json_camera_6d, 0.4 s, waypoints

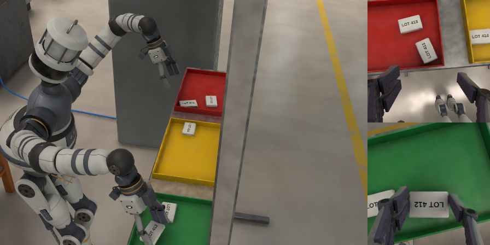R -81 291 1161, 33 83 45, -40 55 -73, 69. L -51 -173 1684, 36 81 47, -24 56 -79, 95. Camera 1972, 4 -81 -59
{"right": {"position": [-0.081, 0.291, 1.161], "rotation": [0.856, -0.065, -0.514, -0.398, 0.551, -0.734], "gripper": 0.069}, "left": {"position": [-0.051, -0.173, 1.684], "rotation": [0.900, -0.171, -0.401, -0.244, 0.565, -0.788], "gripper": 0.095}}

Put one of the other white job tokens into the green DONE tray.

{"right": {"position": [-0.082, 0.314, 1.172], "rotation": [0.849, -0.061, -0.525, -0.415, 0.537, -0.734], "gripper": 0.084}, "left": {"position": [-0.051, -0.173, 1.685], "rotation": [0.900, -0.170, -0.401, -0.244, 0.565, -0.788], "gripper": 0.095}}
